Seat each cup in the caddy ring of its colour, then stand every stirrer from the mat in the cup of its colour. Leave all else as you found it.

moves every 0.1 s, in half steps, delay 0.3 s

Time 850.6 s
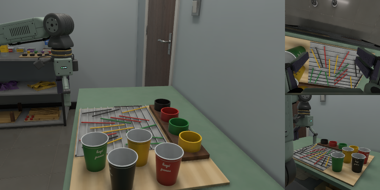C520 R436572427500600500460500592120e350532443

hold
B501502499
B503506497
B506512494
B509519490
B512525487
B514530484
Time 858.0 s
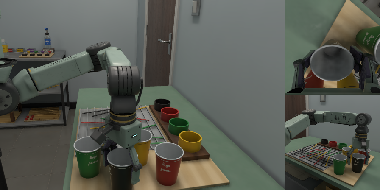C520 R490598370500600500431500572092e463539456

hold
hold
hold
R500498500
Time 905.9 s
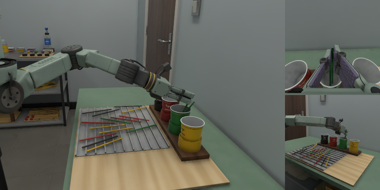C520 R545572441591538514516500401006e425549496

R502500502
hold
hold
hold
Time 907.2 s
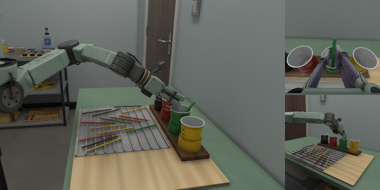C520 R534574441581557517523497403013e422542496

R467522514483490533500
R474532517483490535500
R480538518483492533500
R485546524481492533500
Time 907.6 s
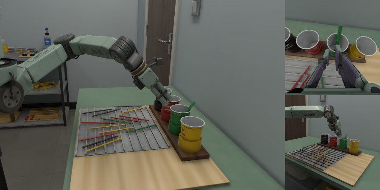C520 R524575443563576515531493405013e420537495

R489552526481492533500
R491554527481492533500
R491554525479494533500
R491552527480494531500
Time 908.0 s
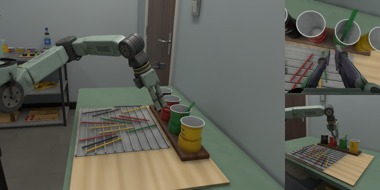C520 R519582446542590508538490408013e422540495

R491550527480494529500
R494542521483494523500
R495530513489496516500
R496516507495498507500
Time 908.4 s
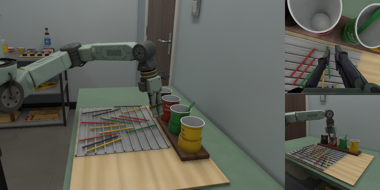C520 R517593452520598495546486412013e425547496

hold
R500500500500500500500
hold
hold
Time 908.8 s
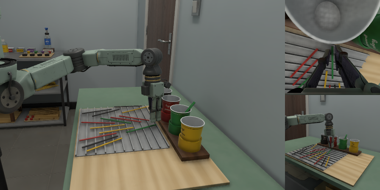C520 R516600455508599486550484415013e427552495

R502510498
R503520496
R503526496
R502524498
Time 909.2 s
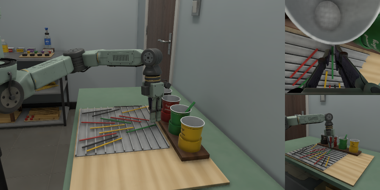C520 R516600455508599486550484415013e428552495

R502516498
hold
hold
R500498500500500500495
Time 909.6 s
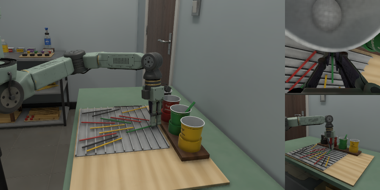C520 R517604455508599486550484415013e428554495

hold
hold
hold
R500498500
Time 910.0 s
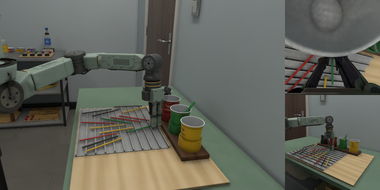C520 R517605454508599486550484415012e428554495

R500482500
R500466500
R500456500
R500460500
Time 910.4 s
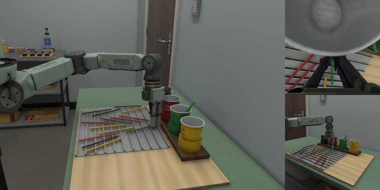C520 R517605454508599486550484415007e428554495

R500474500
hold
hold
hold
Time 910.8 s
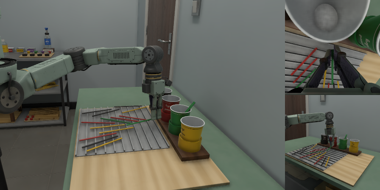C520 R517596454508599486550484415007e428550495

R504480499503500495500
R511454498508502489500
R519420496514504482500
R528404493517506477500
R545402491520506473500
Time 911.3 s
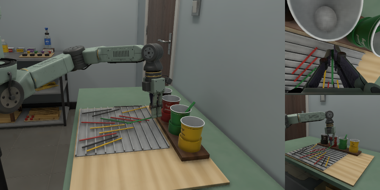C520 R517594454510599488549484414007e428549494

R559410489522506470500
R574422488521508467500
R582430490521510465500
R584440490519510465500e527488477
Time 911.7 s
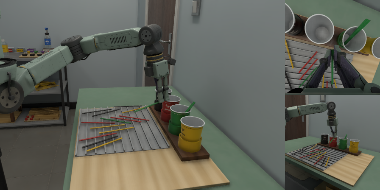C520 R524575453526597499544488411007e428538491

R582444488519510465500e534514482
R574450486517510465500e529518487
R565460489518508463500e515512495
R549480487518510461500e496510507
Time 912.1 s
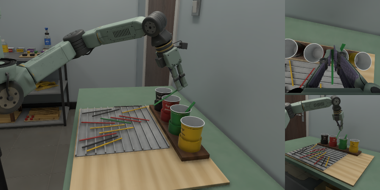C520 R541560451549587510535492407007e434532485

R525508485516510462500e481520523
R499540484515510464500
R477564483513512464500
R467576481513512466500
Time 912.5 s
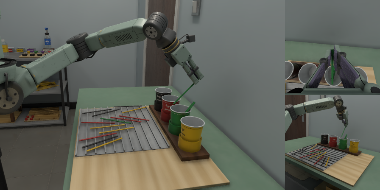C520 R553554448570570516527496404007e437535484

R467572483510510469500e458550538
R476558487506508481500e471536525
R483546493502504490500e482530517
R492526498501502496500
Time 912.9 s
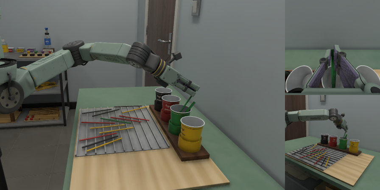C520 R549566444586549516519499402007e429543492

R498510500500500498506
R502500502500500500500
hold
hold
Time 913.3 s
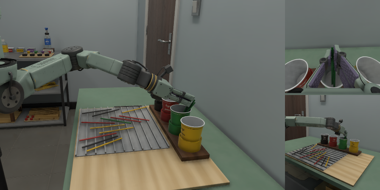C520 R546574443590542514516500401007e425550496

hold
R500500500
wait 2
R487500502498502508500
R475498503497504514500
R458496506496508522500
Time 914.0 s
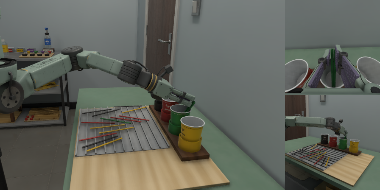C520 R546574443590542514516500401013e425550496

R448498506494510529500
R440496506495512536500
R438496506495514538500
R441500509495514536500
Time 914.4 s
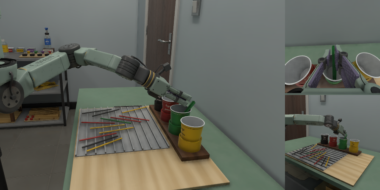C520 R541574443586550511513499401013e421546497

R444506513497512536500
R452514517497512536500
R457522520499514536500
R464530528499514536500
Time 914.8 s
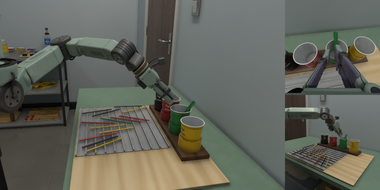C520 R529573445572570502505498400013e413539498

R467534530499512536500
R469538533499512536500
R471540535501514537500
R473542535503514535500
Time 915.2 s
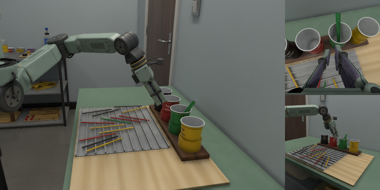C520 R519578449552585495496497400013e411538498

R473544533503514535500
R473544533503514535500
R473542533505514536500
R473540533506512534500
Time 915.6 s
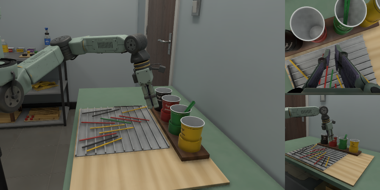C520 R513586456528596492487495401013e415540498

R476538530506512532500
R481532525505510525500
R486522518505508517500
R492510509502504509500
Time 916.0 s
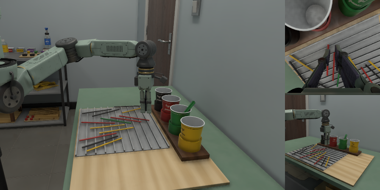C520 R508594463502600493479494403013e421541496

R497504504
hold
hold
R498512500
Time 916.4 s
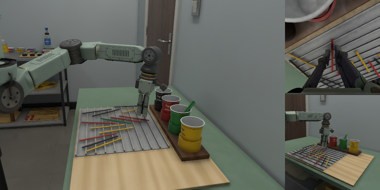C520 R504599467488599496474493404013e425543495

R498522500
R496528499
R496524499
R498514500
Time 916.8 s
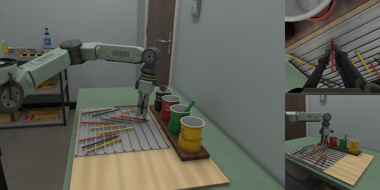C520 R504601467488599496474493404013e425543495

hold
R500500500
R500500500500500500495
hold
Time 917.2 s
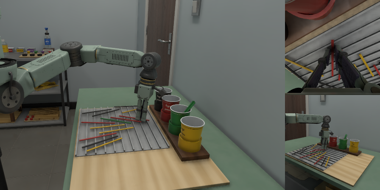C520 R504605467488599496474493404013e424545496

R500500500
hold
R500490500
R500472500
R500460500
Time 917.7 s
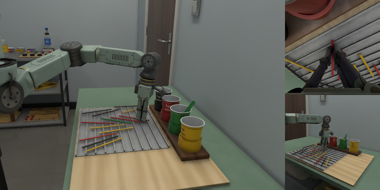C520 R504605467488599496474493404007e424545495

R500456500
R500468500
hold
R500496500
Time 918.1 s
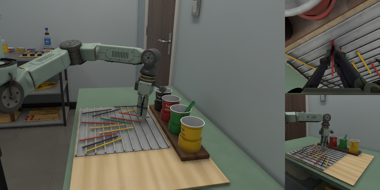C520 R504600467488599496474493404006e424543495

hold
hold
R506478501499496494500
R511454504499492485500
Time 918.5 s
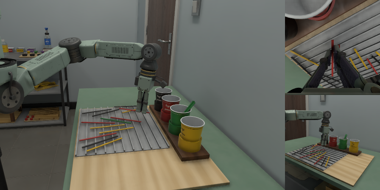C520 R504596467488599496474493404006e424541494

R520426510496486477500
R528412512496482471500
R542410513496480467500
R553422511496482467500
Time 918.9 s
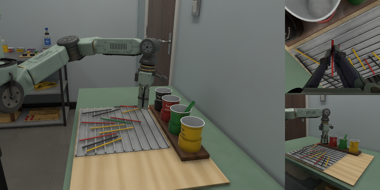C520 R505590468495600495477494403006e422539495

R566438509499482465500
R574448507499480465500
R577454503501480464500
R577456503501482464500
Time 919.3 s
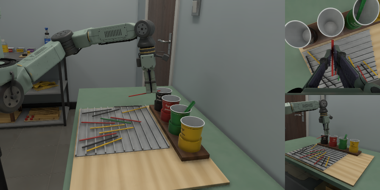C520 R515572470519598493489495401006e418534495

R573456500503482464500e515512499
R571458500503482464500e516518501
R564470496505482464500e508512502
R555482499507480463500
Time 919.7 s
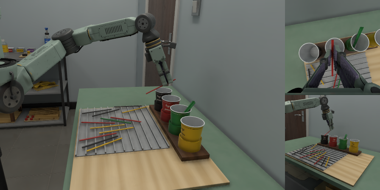C520 R530563471543590497502496400006e419532493

R533506498509480463500
R510528500509482465500
R488554498509482465500
R474570495509482465500
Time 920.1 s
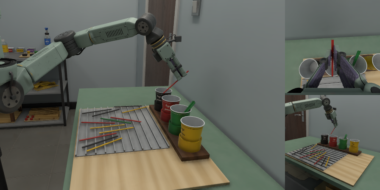C520 R543557471564577508515498401006e421534493

R469572494510484469500
R471568494509486473500
R479558494506490481500
R487546495504494489500
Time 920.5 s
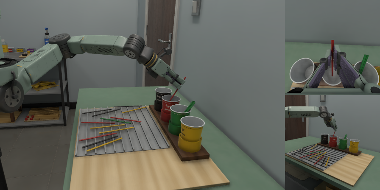C520 R540568470578558522527499404006e413538498

R494524499
R498508500500500500507
hold
R502500500500500500500
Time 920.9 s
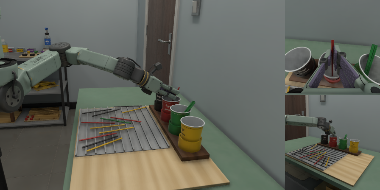C520 R536579469583547529533500406006e410547501

hold
hold
hold
hold
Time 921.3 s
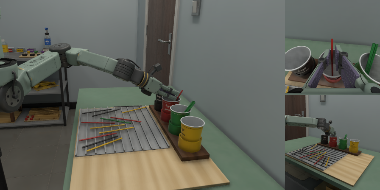C520 R536580469583547529533500406013e410548502

R490494500499504506500
R480484498495506513496
R468472496491510523500
R461466490490514531500
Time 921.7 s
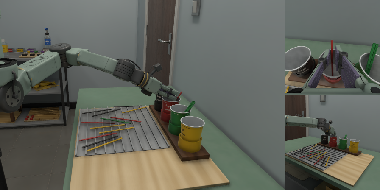C520 R536580469583547529533500406013e410548502

R457468489489518533500
R457476489489518533500
R459488492491516535500
R461502492491516535504
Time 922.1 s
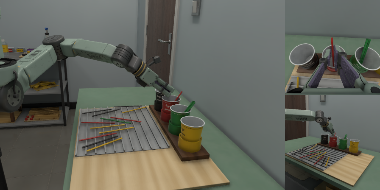C520 R529574468576562519525500403009e405540501

R463516493493518537500
R462524495493518537500
R465534493495518536500
R464540495497518536500
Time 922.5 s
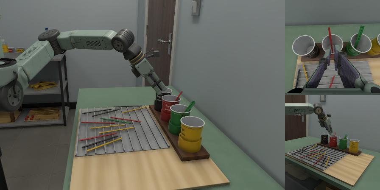C520 R520572466560580506514498401011e402534499

R466544497497518536500
R466542497497516534500
R466546497499518535500
R467544493501518535500
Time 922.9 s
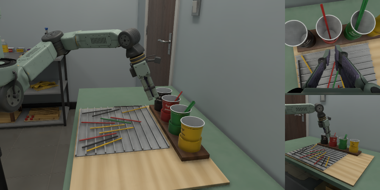C520 R513579465538592497501496400013e405535499

R466546495503518537500
R466546495503518535500
R468544496504518533500
R469542494504516533500
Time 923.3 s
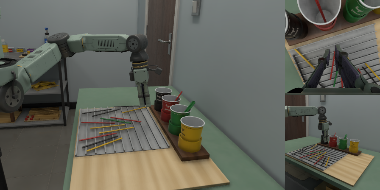C520 R506588464514599493489495401013e411537498

R474534495505514527500
R482524496502510519500
R490512498
R496504499502502502500
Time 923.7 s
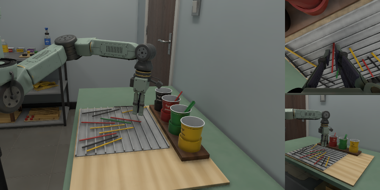C520 R499597463489599496479493403013e420538496

R500500500502500500500
hold
hold
R498510500
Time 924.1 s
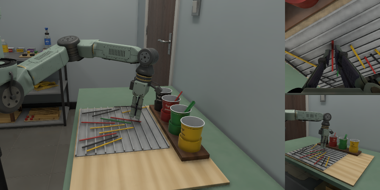C520 R497600463483599497475493403013e422539495

R496520499
R496528499
R496526499
R498516500
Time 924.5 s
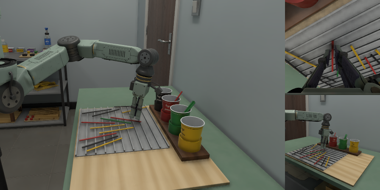C520 R497601463483599497476493403013e423539495

hold
hold
R500500500500500500495
hold
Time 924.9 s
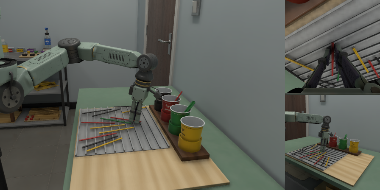C520 R497605462483599497476493403013e422542495

hold
hold
R500496500
R500480500
R500464500
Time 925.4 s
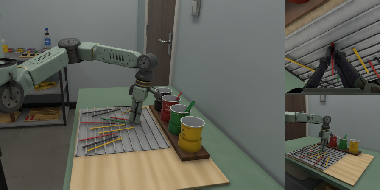C520 R497605463483599497476493403007e422542495

R500456500
R500460500
R500476500
hold
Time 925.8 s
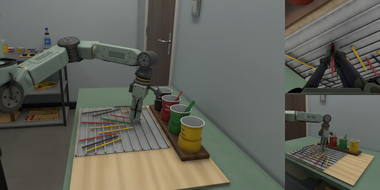C520 R497602462483599497476493403006e422540495

hold
R516486503499496494500
R536470505497492485500
R555452509496488477500
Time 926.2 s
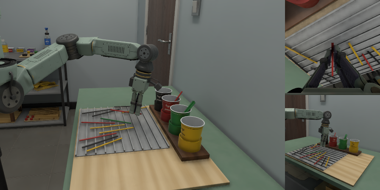C520 R497596462483599497476493403006e422537494

R569440512496484471500
R575432515496482467500
R577430515497480463500
R573430512499482463500e500498498
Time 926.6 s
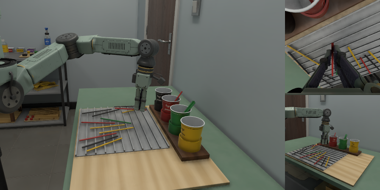C520 R503590464493600495480494402006e422536494

R571432512501482464500e506510501
R569434510501482464500e506504499
R566434509501480464500
R564434509503480464500
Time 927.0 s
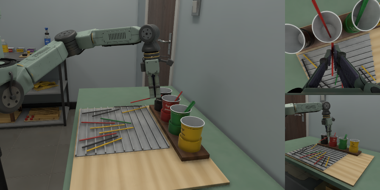C520 R519576467518598494492495400006e422534493

R560436506505482464500
R558440503505482462500e506504499
R553448502507482463500e507514504
R540476502507482465500
